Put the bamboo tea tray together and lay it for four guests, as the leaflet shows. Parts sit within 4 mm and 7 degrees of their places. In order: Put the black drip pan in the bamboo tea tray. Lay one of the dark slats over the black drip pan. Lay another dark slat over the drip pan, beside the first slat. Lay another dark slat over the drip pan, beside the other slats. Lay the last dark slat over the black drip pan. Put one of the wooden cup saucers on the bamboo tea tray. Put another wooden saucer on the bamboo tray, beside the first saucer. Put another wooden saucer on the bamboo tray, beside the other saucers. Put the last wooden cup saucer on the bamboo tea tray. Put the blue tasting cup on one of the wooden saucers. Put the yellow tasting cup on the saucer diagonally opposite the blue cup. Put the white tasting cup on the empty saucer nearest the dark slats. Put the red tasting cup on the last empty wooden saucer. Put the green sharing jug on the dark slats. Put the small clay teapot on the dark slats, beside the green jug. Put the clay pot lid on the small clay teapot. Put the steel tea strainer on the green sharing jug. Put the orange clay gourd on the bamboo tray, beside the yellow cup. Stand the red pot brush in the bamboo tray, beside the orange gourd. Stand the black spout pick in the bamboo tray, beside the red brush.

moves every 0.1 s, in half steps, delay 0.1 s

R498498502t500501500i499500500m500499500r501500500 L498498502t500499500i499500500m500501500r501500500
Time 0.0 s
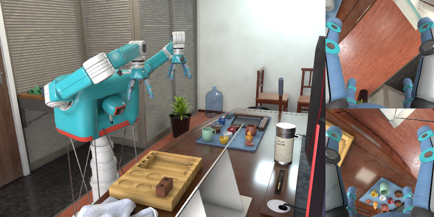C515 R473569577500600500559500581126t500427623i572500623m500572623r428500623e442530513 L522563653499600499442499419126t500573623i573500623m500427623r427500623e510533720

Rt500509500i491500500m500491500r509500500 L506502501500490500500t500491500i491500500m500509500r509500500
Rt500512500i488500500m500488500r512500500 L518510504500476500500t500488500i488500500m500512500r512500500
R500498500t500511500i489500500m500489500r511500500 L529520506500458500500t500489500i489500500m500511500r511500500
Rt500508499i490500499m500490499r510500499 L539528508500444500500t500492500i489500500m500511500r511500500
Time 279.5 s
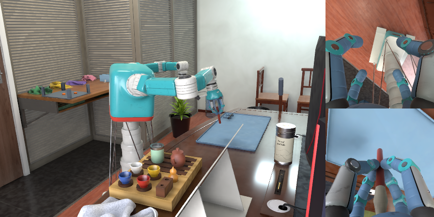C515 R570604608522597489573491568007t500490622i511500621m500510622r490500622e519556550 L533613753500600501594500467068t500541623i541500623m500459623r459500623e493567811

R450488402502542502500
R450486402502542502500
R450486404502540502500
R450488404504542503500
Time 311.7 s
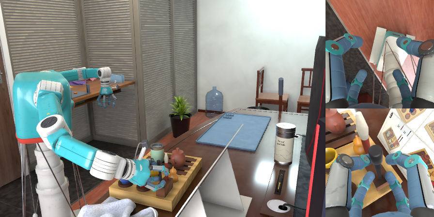C515 R497612458571547553514564425028t500479623i521500623m500521623r479500623e406579479 L406613699500600501600500491068t500541623i541500623m500459623r459500623e353567747

R489490492
R480482486
R475464483
R473446480498500500500
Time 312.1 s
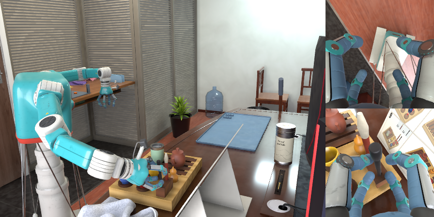C515 R494610456571547552514564424028t500479623i521500623m500521623r479500623e404577478 L406613699500600501600500491068t500541623i541500623m500459623r459500623e353567747

R482422488
R494408499498498502500
R500424510487492512500
R500452520475484524500
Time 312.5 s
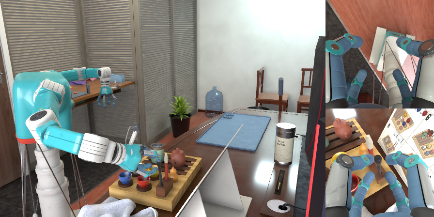C515 R491593454570549552514562423028t500479623i521500623m500521623r479500623e401568475 L406613699500600501600500491068t500541623i541500623m500459623r459500623e353567747

R500476529465480532500
R502490531458476534500
R503498525456476534500
R507498516454476534500
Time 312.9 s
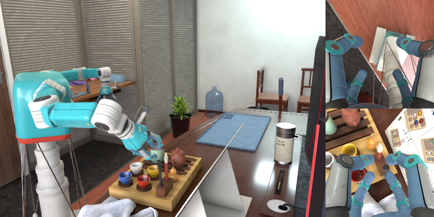C515 R491589460547577544514542410028t500479623i521500623m500521623r479500623e407554477 L406613699500600501600500491068t500541623i541500623m500459623r459500623e353567747

R509500506453476531500
R511500498451476529500
R514504491450476527500
R517506487451476523500e550472537
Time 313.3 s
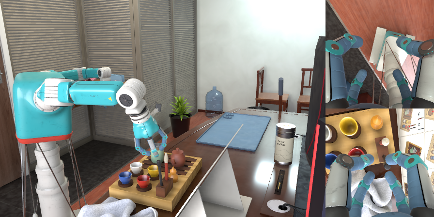C515 R493590460521596517525512404028t500479623i521500623m500521623r479500623e419540485 L406613699500600501600500491068t500541623i541500623m500459623r459500623e353567747

R515504489462482517500e534494523
R508502491475488511500e522500513
R501500494489494506500
hold
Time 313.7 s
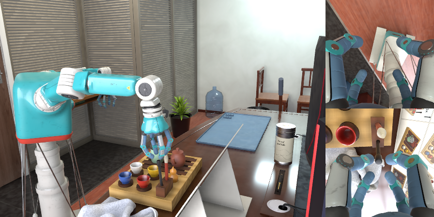C515 R496592458508600494536492407028t500479623i521500623m500521623r479500623e424539489 L406613700500600501600500491068t500541623i541500623m500459623r459500623e353567747

hold
hold
R498506502500502500500
R500516502498502500500
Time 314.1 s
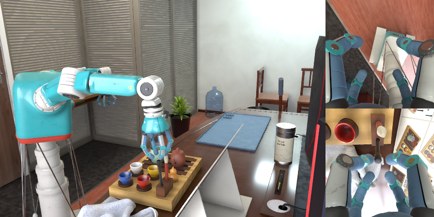C515 R496592458508600494536492407028t500479623i521500623m500521623r479500623e424539489 L406613700500600501600500491068t500541623i541500623m500459623r459500623e353567747

R500524502498502500500
R498524500
R498520500
R498514500e497510495
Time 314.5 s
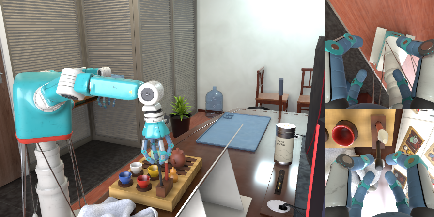C515 R496598458508599493535491407028t500479623i521500623m500521623r479500623e424540488 L406613700500600501600500491068t500541623i541500623m500459623r459500623e353567747

R500506500
hold
hold
R498498500t500504500i497500500m500496500r503500500
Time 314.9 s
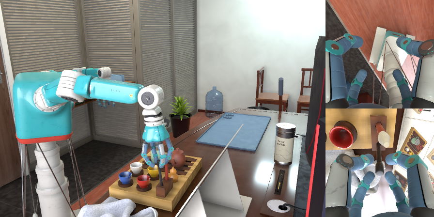C515 R496599458508599493535491407028t500479623i521500623m500521623r479500623e424541488 L406613699500600501600500491068t500541623i541500623m500459623r459500623e353567747

Ri496500500r504500500
R498498500t500505500m500495500
Rt500505500i496500500m500495500r504500500
Ri496500500r504500500
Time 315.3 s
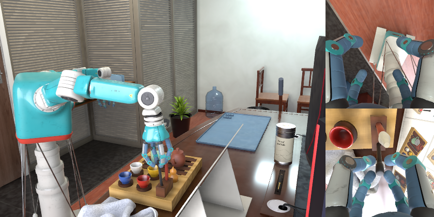C515 R496599458508599493535491407020t500483623i518500623m500517623r482500623e424541487 L406613700500600501600500491068t500541623i541500623m500459623r459500623e353567747

Rt500501499i498500499m500498499r502500499
Rt500502499i497500499m500497499r504500499
Rt500501500i499500500r501500500
Rt500502500i498500500m500497500r502500500
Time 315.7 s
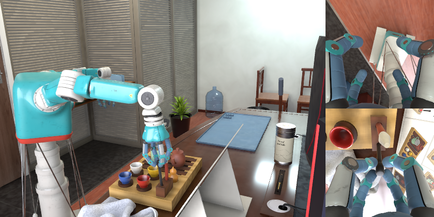C515 R496599458508599493535491407013t500487622i514500622m500513622r486500622e424541487 L406613700500600501600500491068t500541623i541500623m500459623r459500623e353567747

Rm500498500
Rm500498499r502500499
hold
Rt500502499
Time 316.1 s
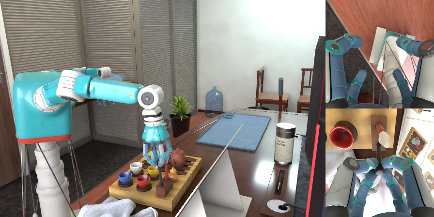C515 R496599458508599493535491407011t500487623i513500622m500512622r487500622e424541487 L406613700500600501600500491068t500541623i541500623m500459623r459500623e353567747

Ri499500500
hold
hold
R502498500t500501500
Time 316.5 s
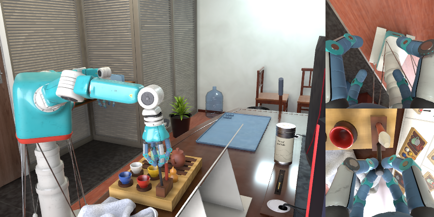C515 R496599458508599493535491407011t500488622i513500622m500512622r487500622e424541487 L406613700500600501600500491068t500541623i541500623m500459623r459500623e353567747

R504498501
R504496503
R504496503
R504498501
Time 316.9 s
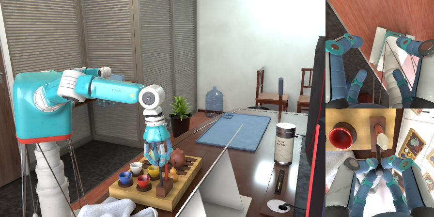C515 R497599459508599493535491407011t500488623i513500622m500512622r487500622e425541488 L406613700500600501600500491068t500541623i541500623m500459623r459500623e353567747

R504498501
R504498501m500499500
R504498503
R504498503
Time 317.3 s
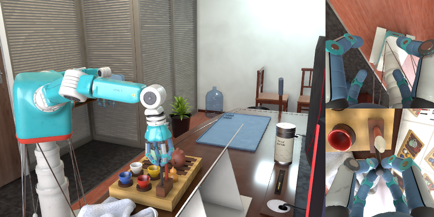C515 R498599459508599493535491407011t500488623i513500622m500512622r487500622e426541489 L406613700500600501600500491068t500541623i541500623m500459623r459500623e353567747

R504498501
hold
Ri501500500r500500501
Rm500499500
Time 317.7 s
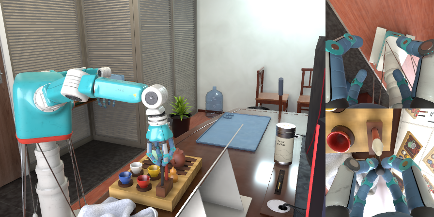C515 R499599460508599493535491407011t500488623i513500622m500512623r487500622e427542490 L406613700500600501600500491068t500541623i541500623m500459623r459500623e353567747

hold
Rt500500499i499500500m500499500r500500499
Rt500499500i501500500m500501500
Rt500497500i502500500m500502500r498500499
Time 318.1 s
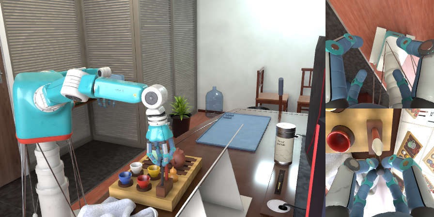C515 R499599460508599493535491407012t500488622i513500622m500513623r487500622e427542490 L406613700500600501600500491068t500541623i541500623m500459623r459500623e353567747

Rt500496501i504500500m500504500r496500500
Rt500493500i506500500m500506499r493500500
Rm500506500r495500501
Rt500496500i504500501r496500501
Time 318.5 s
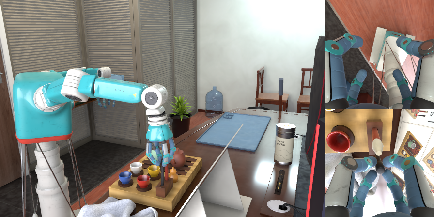C515 R499599460508599493535491407021t500482623i517500622m500516622r483500622e427542490 L406613700500600501600500491068t500541623i541500623m500459623r459500623e353567747

Rm500503501
Rr498500501
hold
Rm500501500
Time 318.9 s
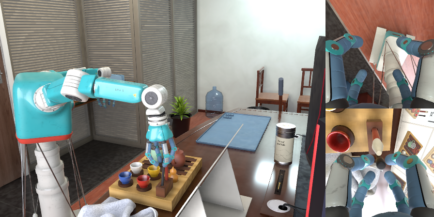C515 R499599460508599493535491407027t500480623i520500623m500520623r480500623e427542490 L406613700500600501600500491068t500541623i541500623m500459623r459500623e353567747

hold
hold
R501496504
R504498509
R506498511
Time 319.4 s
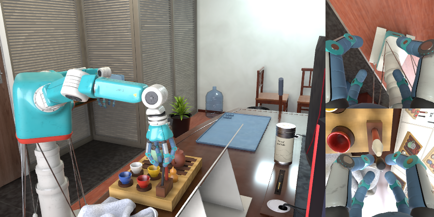C515 R499599461508599493535491407028t500480623i520500623m500521623r480500623e427542490 L406613700500600501600500491068t500541623i541500623m500459623r459500623e353567747

R504498509
R501498506502500498500
hold
hold
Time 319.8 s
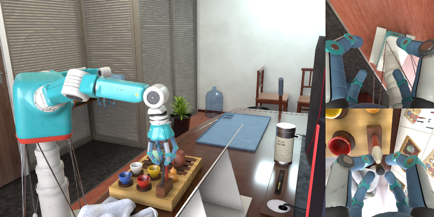C515 R500600462508599494535491407028t500480623i520500623m500521623r480500623e427541490 L406613700500600501600500491068t500541623i541500623m500459623r459500623e353567747

Rt500504500i496500500m500496500r504500500
Rt500505500i495500500m500495500r505500500
Ri495500500r505500500
Ri497500500
Rt500502499i496500498m500496498r504500498
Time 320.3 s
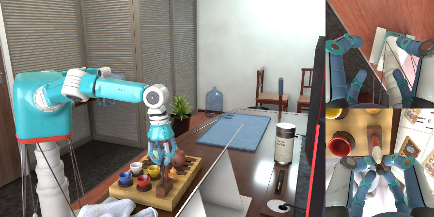C515 R500600462508599494535491407019t500484623i516500623m500516623r484500623e427541490 L406613700500600501600500491068t500541623i541500623m500459623r459500623e353567747

Rt500502500i498500500m500497500r502500500
Rt500502500i497500499m500497499r503500499
hold
Rt500499500i501500500m500501500r499500500
Rt500500501i501500501m500500501r500500501
